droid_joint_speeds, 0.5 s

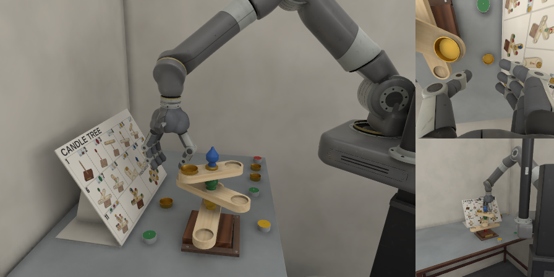R joints -35 40 14 90 -28 58 10, 490 435 165, 2 1 -100, 88 48 3, 55, tips 0 -40 176, 30 38 178, 0 38 178, -30 38 178. Torso joints 784. Base. Camera -168 933 544, 66 -66 -34, -70 -71 3

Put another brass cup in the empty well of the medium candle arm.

[0.02, 0.38, 0.00, -0.12, -0.06, -0.30, -0.18, 0.63, 0.000, 0.000, 0.000, 0.000, 0.000, 0.000, 0.000, 0.000, 0.000, 0.000, 0.000, 0.000, 0.000, 0.000, 0.000, 0.000]
